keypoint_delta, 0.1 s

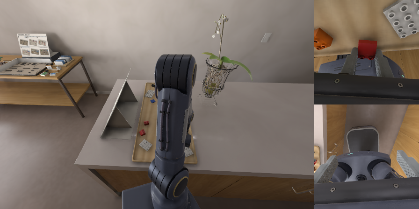R 404 232 -62, 0 100 0, 24 0 -97, 110. L 97 634 276, -16 87 -47, 95 0 -32, 30. Base. Head 76 44. Camera 678, 0 70 72, 100 0 0

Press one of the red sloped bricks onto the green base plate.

R499500499500499499500499499 L491485528476500508534500487 B500500500
